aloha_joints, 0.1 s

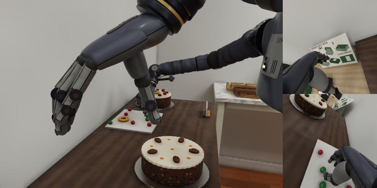R joints 43 62 -53 73 108 -65 -75, 522 -389 57, 0 0 -100, 34 94 0, 16, tips 15 25 124, 15 69 125, 6 43 74, -10 40 66, -22 39 60. L joints 66 86 -47 124 70 -85 53, 458 405 330, 0 0 -100, -95 -31 0, 96, tips 15 12 123, 21 -106 124, 4 -106 125, -13 -107 122, -28 -104 102. Torso joints 793. Base. Camera 371 680 440, 16 -95 -26, -98 -17 1
[1.153, 1.509, -0.815, 2.156, 1.216, -1.477, 0.922, 1.00, 0.015, 0.012, 0.123, 0.021, -0.106, 0.124, 0.004, -0.106, 0.125, -0.013, -0.107, 0.122, -0.028, -0.104, 0.102, 0.756, 1.075, -0.921, 1.279, 1.891, -1.142, -1.310, 0.16, 0.015, 0.025, 0.124, 0.015, 0.069, 0.125, 0.006, 0.043, 0.074, -0.010, 0.040, 0.066, -0.022, 0.039, 0.060, 0.793, 0.000, 0.000, 0.000]

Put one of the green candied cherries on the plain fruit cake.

[1.153, 1.509, -0.815, 2.156, 1.216, -1.478, 0.922, 1.00, 0.015, 0.012, 0.123, 0.021, -0.106, 0.124, 0.004, -0.106, 0.125, -0.013, -0.107, 0.122, -0.028, -0.104, 0.102, 0.750, 1.067, -0.922, 1.261, 1.886, -1.138, -1.325, 0.17, 0.015, 0.025, 0.124, 0.015, 0.068, 0.125, 0.006, 0.043, 0.074, -0.010, 0.040, 0.066, -0.022, 0.039, 0.060, 0.793, 0.000, 0.000, 0.000]
